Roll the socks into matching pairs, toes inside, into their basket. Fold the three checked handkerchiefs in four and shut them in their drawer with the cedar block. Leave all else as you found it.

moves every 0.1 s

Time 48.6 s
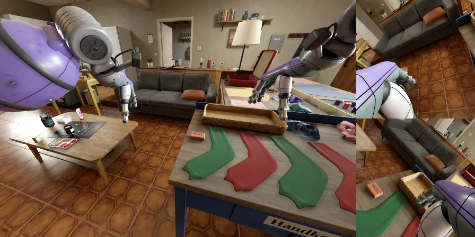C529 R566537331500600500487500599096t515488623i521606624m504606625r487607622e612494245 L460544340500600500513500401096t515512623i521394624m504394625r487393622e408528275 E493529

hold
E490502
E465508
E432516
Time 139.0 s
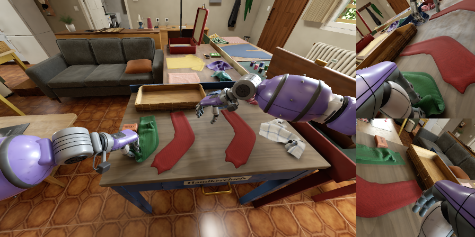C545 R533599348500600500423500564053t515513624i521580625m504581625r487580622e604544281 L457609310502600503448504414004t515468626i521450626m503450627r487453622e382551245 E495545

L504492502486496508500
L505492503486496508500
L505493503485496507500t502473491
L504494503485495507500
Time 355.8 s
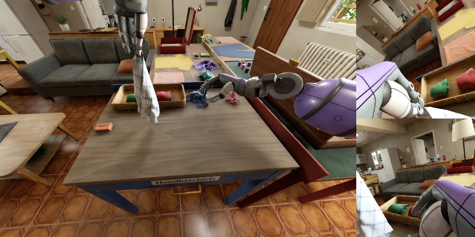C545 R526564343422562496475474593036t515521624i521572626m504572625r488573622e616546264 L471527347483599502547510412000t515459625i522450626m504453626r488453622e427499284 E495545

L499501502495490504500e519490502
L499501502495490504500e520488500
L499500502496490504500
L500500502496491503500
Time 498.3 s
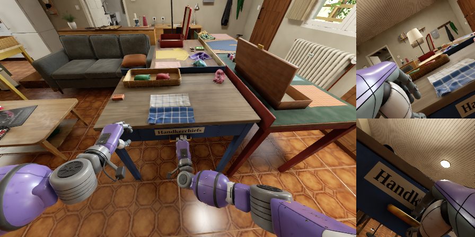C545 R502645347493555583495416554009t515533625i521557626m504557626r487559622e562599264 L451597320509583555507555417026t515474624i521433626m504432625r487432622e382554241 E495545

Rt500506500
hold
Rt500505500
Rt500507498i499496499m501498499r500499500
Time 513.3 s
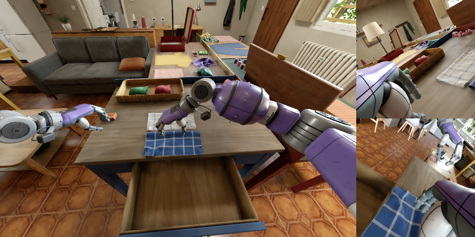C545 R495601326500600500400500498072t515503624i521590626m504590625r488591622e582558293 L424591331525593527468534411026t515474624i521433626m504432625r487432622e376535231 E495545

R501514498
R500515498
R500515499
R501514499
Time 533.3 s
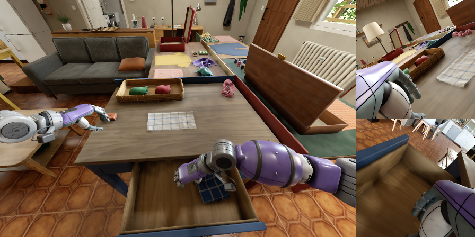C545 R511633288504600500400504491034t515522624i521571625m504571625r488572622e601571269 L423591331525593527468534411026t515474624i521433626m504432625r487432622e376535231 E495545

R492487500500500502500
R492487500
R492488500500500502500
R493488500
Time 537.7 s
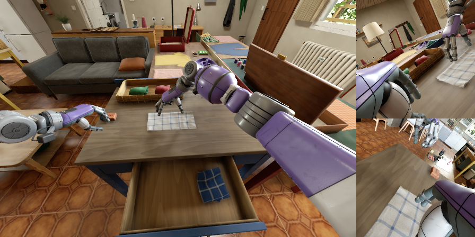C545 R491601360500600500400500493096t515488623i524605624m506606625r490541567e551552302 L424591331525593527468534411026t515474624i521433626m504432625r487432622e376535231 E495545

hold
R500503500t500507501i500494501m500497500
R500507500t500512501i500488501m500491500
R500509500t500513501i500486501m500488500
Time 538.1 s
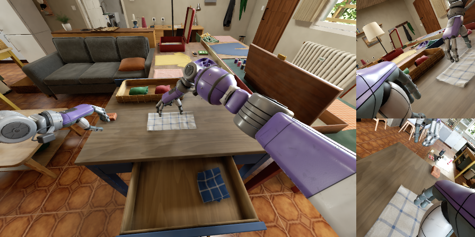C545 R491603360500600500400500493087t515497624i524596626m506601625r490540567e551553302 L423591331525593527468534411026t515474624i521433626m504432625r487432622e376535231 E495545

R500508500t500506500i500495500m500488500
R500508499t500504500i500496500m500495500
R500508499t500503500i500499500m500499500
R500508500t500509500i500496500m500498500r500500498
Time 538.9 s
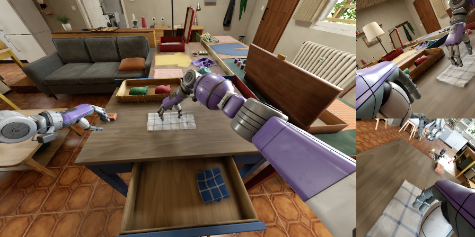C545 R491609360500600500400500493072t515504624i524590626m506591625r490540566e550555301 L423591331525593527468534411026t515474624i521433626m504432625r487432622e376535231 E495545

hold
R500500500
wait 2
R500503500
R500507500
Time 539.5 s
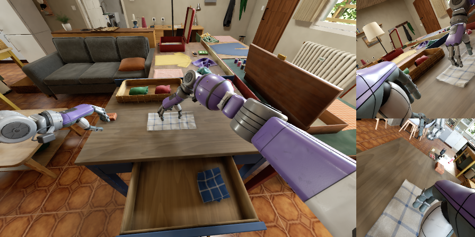C545 R491610360500600500400500493072t515503624i524591626m506591625r490540566e549556301 L423591331525593527468534411026t515474624i521433626m504432625r487432622e376535231 E495545

R500509501
R500508501
R500507501
R500507500
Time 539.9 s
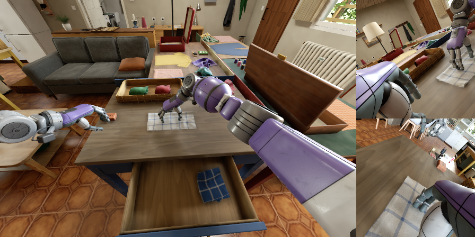C545 R491614360500600500400500493072t515503624i524591626m506591625r490540566e547557301 L423591331525593527468534411026t515474624i521433626m504432625r487432622e376535231 E495545

R500505500
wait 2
Rt500503500i500498500m500497501
Rt500505500i500496500m500495501
Ri500495500
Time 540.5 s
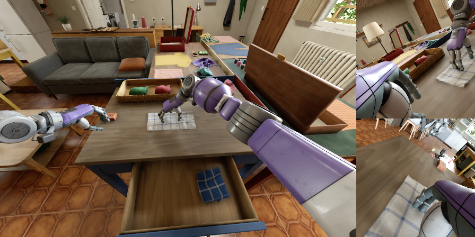C545 R491614360500600500400500493071t515503624i524590625m506590625r490540566e547557301 L423591331525593527468534411026t515474624i521433626m504432625r487432622e376535231 E495545

R501503500t500505500i500495500m500495500
Rt500505500i500495500m500495500
Rt500505500i500495500m500495500
Rt500505500i500495500m500495500
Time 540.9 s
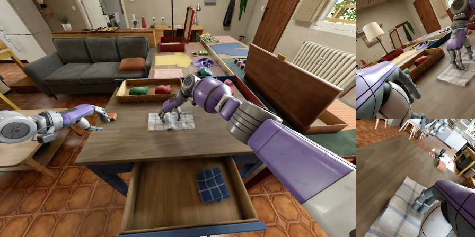C545 R491614361500600500400500493061t515508624i524584625m506585625r490540566e547557301 L424591331525593527468534411026t515474624i521433626m504432625r487432622e376535231 E495545

Rt500505500i500495500m500495500
Rt500505500i500495500m500495500
Rt500505500i500495500m500495500
Rt500505500i500495500m500495500
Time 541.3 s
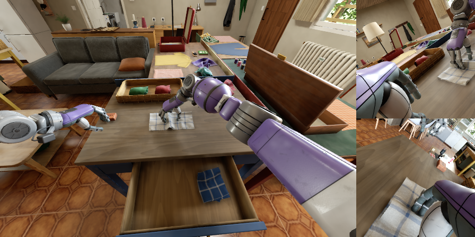C545 R491614361500600500400500493052t515512624i524579625m506579625r490540566e547557301 L424591331525593527468534411026t515474624i521433626m504432625r487432622e376535231 E495545

Ri500495500m500495500
Rt500505500i500495500m500495500
Ri500495500m500496500
Rt500505500i500495500m500496500
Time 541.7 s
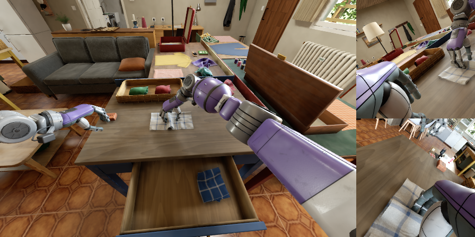C545 R491614360500600500400500493043t515516624i524575625m506574625r490540566e547557301 L424591331525593527468534411026t515474624i521433626m504432625r487432622e376535231 E495545

Ri500495500m500496500
Rt500505500i500495500m500496500
Ri500494500m500496500
Rt500505500i500494500m500496500
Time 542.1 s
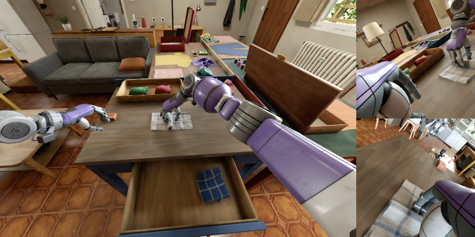C545 R491614361500600500400500493035t515520624i524570626m506569625r490540566e547557301 L423591331525593527468534411026t515474624i521433626m504432625r487432622e376535231 E495545

Rt500505500i500494500m500496500
Rt500505500i500494500m500496500
Rt500505500i500494500m500496500
Rt500505500i499494500m500496500
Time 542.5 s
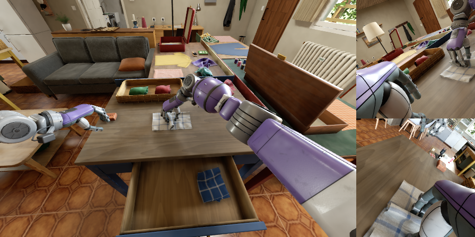C545 R491614361500600500400500493025t515524624i524564626m506564625r490540566e547557301 L423591331525593527468534411026t515474624i521433626m504432625r487432622e376535231 E495545

R501504500t500505500i499494500m500496500
Rt500506500i500494500m500496500
Rt500506500i500494500m500495500
Rt500506499i500493499m500495500
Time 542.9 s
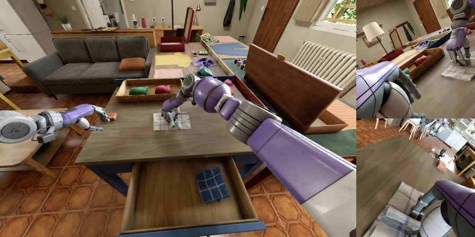C545 R491614361500600500400500493014t515529625i524558626m506559625r490540566e547557301 L424591331525593527468534411026t515474624i521433626m504432625r487432622e376535231 E495545

Rt500506499i500493499m500495500
Rt500506500i500493499m500495500
Rm500495500
Rt500505500i499495499m500495500
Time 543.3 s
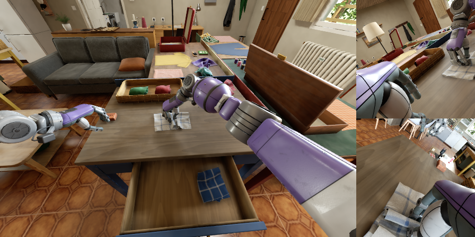C545 R491614361500600500400500493003t515534625i524551626m506554626r490540566e547557301 L424591331525593527468534411026t515474624i521433626m504432625r487432622e376535231 E495545

Rt500507500i499495499m500494500
Rt500504499m500494499
Rt501509498m500496498
Rt501518494i497492497m499492496r500500497
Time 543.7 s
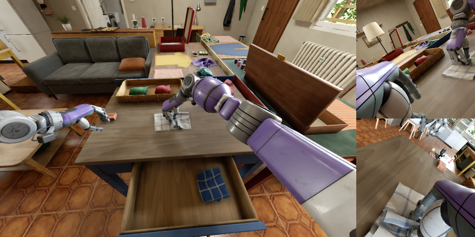C545 R491614361500600500400500493001t515534626i525550626m507551626r490540566e547557301 L424591331525593527468534411026t515474624i521433626m504432625r487432622e376535231 E495545

Rt502526490i496488495m498489494
Rt502527490m498488494
Rr500500497
hold
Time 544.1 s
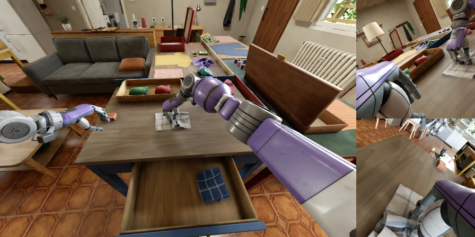C545 R491614361500600500400500493000t515536625i526549625m502549625r490541562e547557301 L423591331525593527468534411026t515474624i521433626m504432625r487432622e376535231 E495545

Rt503526490r500500497
Rr500501497
hold
Rr500501497
hold
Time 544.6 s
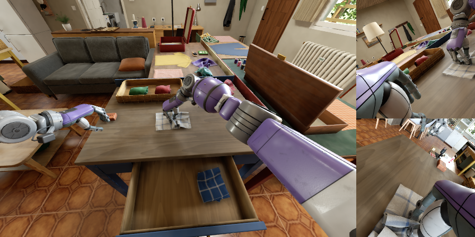C545 R491614361500600500400500493000t515536625i526549625m502549625r490542558e547557301 L423591331525593527468534411026t515474624i521433626m504432625r487432622e376535231 E495545

Rr500501498
Rr500501498
hold
Rr500501499
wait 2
R501496500
R501488500
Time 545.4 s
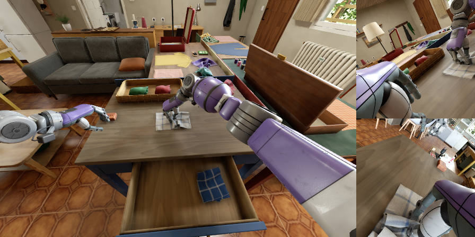C545 R491614360500600500400500493000t515536625i526549625m502549625r490543556e547557301 L423591331525593527468534411026t515474624i521433626m504432625r487432622e376535231 E495545

R500481501
R500480500e508490503
R500480499
R501481500
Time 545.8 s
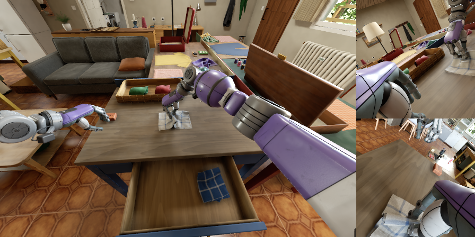C545 R491605360500600500400500493000t515538625i527550626m502547624r490543556e551553302 L424591331525593527468534411026t515474624i521433626m504432625r487432622e376535231 E495545

R500482498
R500483497
R500484496
R500484496
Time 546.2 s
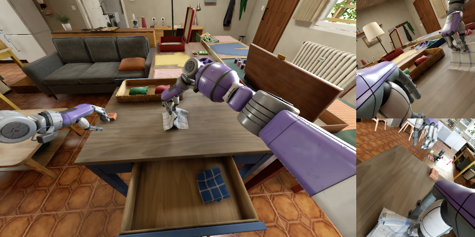C545 R491597359500600500400500493000t515538625i527550626m502547624r490543556e554551302 L424591331525593527468534411026t515474624i521433626m504432625r487432622e376535231 E495545

R500485496
R501484496
R500484496
R500485495
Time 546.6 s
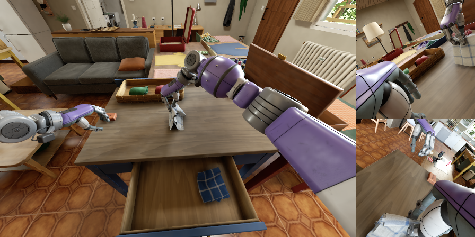C545 R491590357500600500400500493000t515538625i527550626m502547624r490543556e556549303 L423591331525593527468534411026t515474624i521433626m504432625r487432622e376535231 E495545

R500490490
R499494484
R498496480
R499495480499499501500e516502497
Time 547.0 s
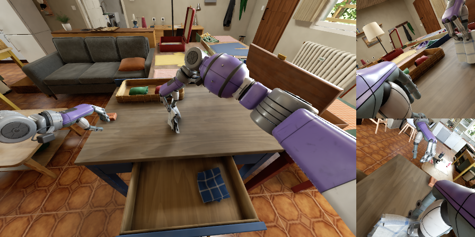C545 R491587351500600500400500493000t515538625i527550626m502547624r490543556e562550302 L424591331525593527468534411026t515474624i521433626m504432625r487432622e376535231 E495545

R499495480
R498496480
R498496480500499500500
R499496481
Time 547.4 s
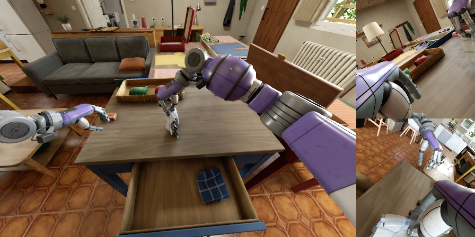C545 R490585343500600500400500492000t515538625i527550626m502547624r490543556e568551300 L424591331525593527468534411026t515474624i521433626m504432625r487432622e376535231 E495545

R499495481
R499496482
R499497489
hold
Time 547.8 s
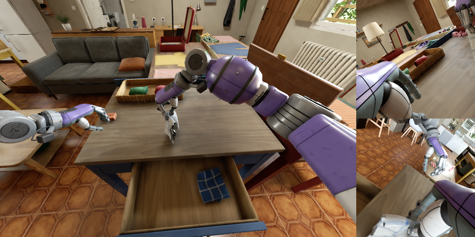C545 R490583336500600500400500491000t515538625i527550626m502547624r490543556e572551299 L424591331525593527468534411026t515474624i521433626m504432625r487432622e376535231 E495545

R500500500
hold
hold
hold
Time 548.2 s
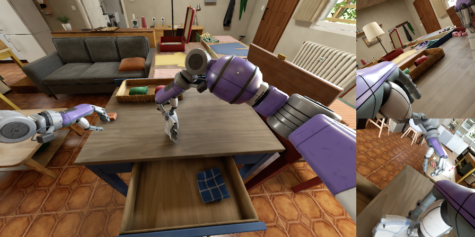C545 R490583335500600500400500491000t515538625i527550626m502547624r490543556e572551299 L423591331525593527468534411026t515474624i521433626m504432625r487432622e376535231 E495545

hold
hold
hold
hold
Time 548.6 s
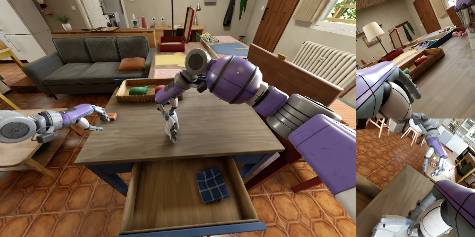C545 R490583335500600500400500491000t515538625i527550626m502547624r490543556e572551299 L423591331525593527468534411026t515474624i521433626m504432625r487432622e376535231 E495545

hold
hold
hold
R501500498
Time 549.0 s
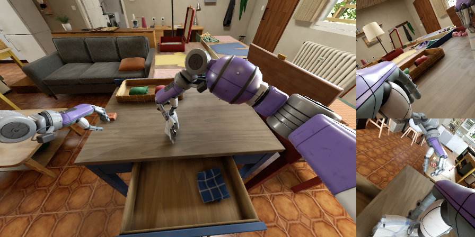C545 R490583335500600500400500491000t515538625i527550626m502547624r490543556e572551299 L424591331525593527468534411026t515474624i521433626m504432625r487432622e376535231 E495545

R505500489
R509500480
R512500476e522501491
R512500476
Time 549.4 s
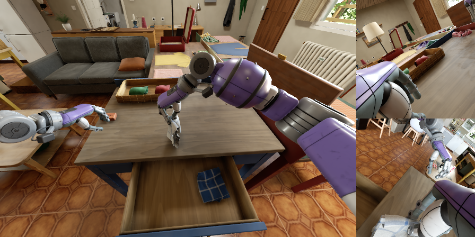C545 R493583328500600500400500492000t515538625i527550626m502547624r490543556e578552296 L424591331525593527468534411026t515474624i521433626m504432625r487432622e376535231 E495545

R512500476
R512500475
R512500475
R512501475
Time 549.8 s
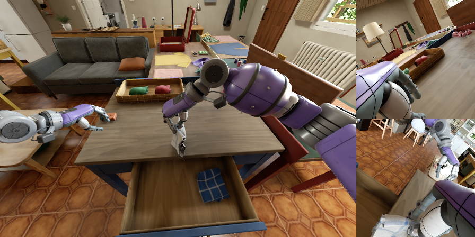C545 R499583317500600500400500492000t515538625i527550626m502547624r490543556e587553292 L424591331525593527468534411026t515474624i521433626m504432625r487432622e376535231 E495545

R512504473
R513507471
R513508470
R513508470e521499484
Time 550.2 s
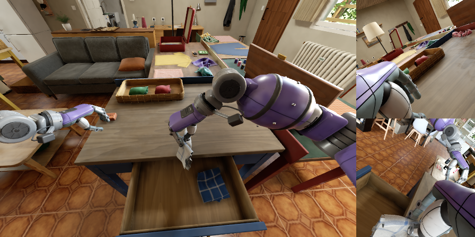C545 R504586305500600500400500492000t515538625i527550626m502547624r490543556e596555285 L424591331525593527468534411026t515474624i521433626m504432625r487432622e376535231 E495545

R512509471
R513509470
R512508471
R512510472
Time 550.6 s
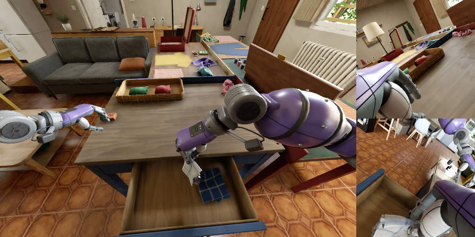C545 R510589292500600500400500492000t515538625i527550626m502547624r490543556e604555278 L424591331525593527468534411026t515474624i521433626m504432625r487432622e376535231 E495545

R508517482
R503524494
R501529499
R502530500
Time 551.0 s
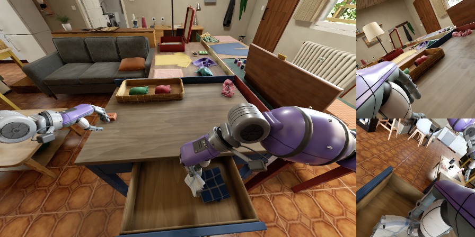C545 R512599287500600500400500491000t515538625i527550626m502547624r490543556e607558273 L424591331525593527468534411026t515474624i521433626m504432625r487432622e376535231 E495545

R502529500
R501528500
R497525499500500498500
R494523499500500497500
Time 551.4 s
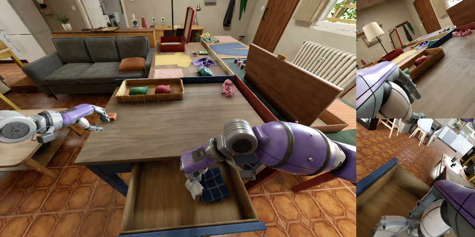C545 R512611287501600500400501491000t515538625i527550626m502547624r490543556e606563270 L423591331525593527468534411026t515474624i521433626m504432625r487432622e376535231 E495545

R492521499501500497500
R493519499501500497500
R496511500
R499504500500500499500
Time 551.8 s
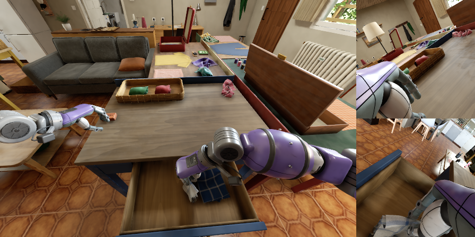C545 R509619287505600500400505491000t515538625i527550626m502547624r490543556e602567272 L423591331525593527468534411026t515474624i521433626m504432625r487432622e376535231 E495545

R500500500
hold
hold
hold
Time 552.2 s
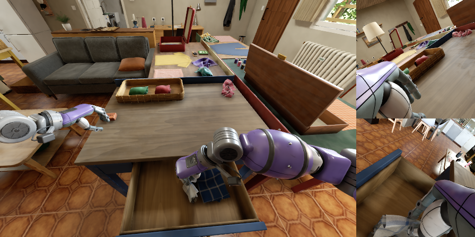C545 R509619287505600500401505491000t515538625i527550626m502547624r490543556e602568272 L423591331525593527468534411026t515474624i521433626m504432625r487432622e376535231 E495545

R496503500500500499500e496500505
R492506499500500498500
R489507499500500498500
R489507499501500498500
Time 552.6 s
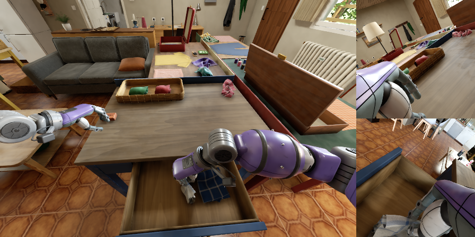C545 R507621287507600500401507491000t515538625i527550626m502547624r490543556e599569274 L424591331525593527468534411026t515474624i521433626m504432625r487432622e376535231 E495545

R490507499501500498500
R490507499500500498500
R489507499500500497500
R488506499
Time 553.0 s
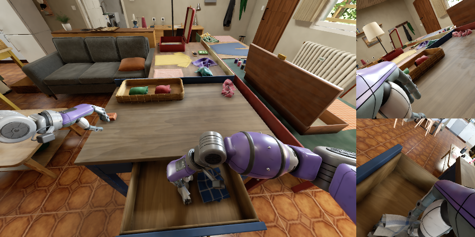C545 R502624286511599501401511491000t515538625i527550626m502547624r490543556e593572277 L423591331525593527468534411026t515474624i521433626m504432625r487432622e376535231 E495545

R487505499501500498500
R488505499500500498500
R488506499500500498500
R487506499500500498500
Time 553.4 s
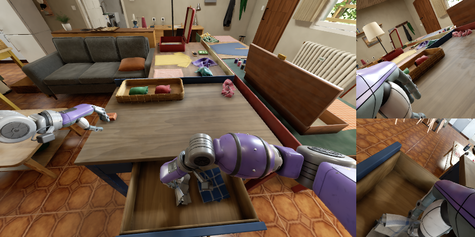C545 R497626286514599501401514492000t515538625i527550626m502547624r490543556e587575279 L423591331525593527468534411026t515474624i521433626m504432625r487432622e376535231 E495545

R488506499501500498500
R489507499501500497500
R490507499
R490507499500500498500
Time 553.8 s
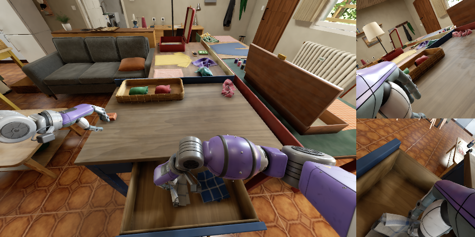C545 R492629286518598502402518492000t515538625i527550626m502547624r490543556e580578281 L423591331525593527468534411026t515474624i521433626m504432625r487432622e376535231 E495545

R489508499500500498500
R489507499501500498500
R489507499501500498500
R490507499500500498500
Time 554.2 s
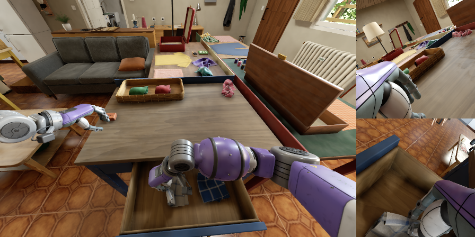C545 R487632285521598502403521492000t515538625i527550626m502547624r490543556e574580282 L424591331525593527468534411026t515474624i521433626m504432625r487432622e376535231 E495545

R494505499
hold
hold
hold
R499500500
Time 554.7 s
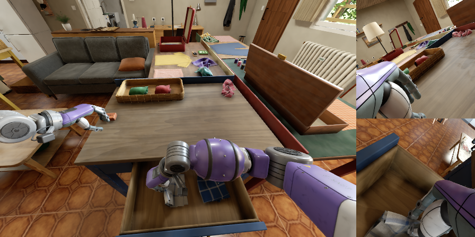C545 R486634285522598502403522492000t515538625i527550626m502547624r490543556e572581283 L423591331525593527468534411026t515474624i521433626m504432625r487432622e376535231 E495545

R496503500500500499500
R494507500500500498500
R492509499500500497500
R492509499500500497500
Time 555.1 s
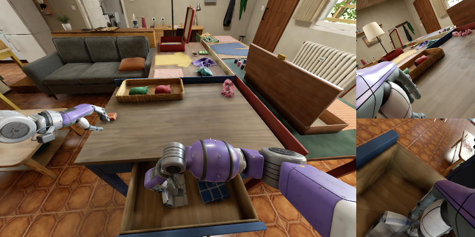C545 R484636285524597502403525492000t515538625i527550626m502547624r490543556e569582283 L423591331525593527468534411026t515474624i521433626m504432625r487432622e376535231 E495545

R492508499501500498500
R492509500501500498500
R492509499500500498500
R492508499500500498500
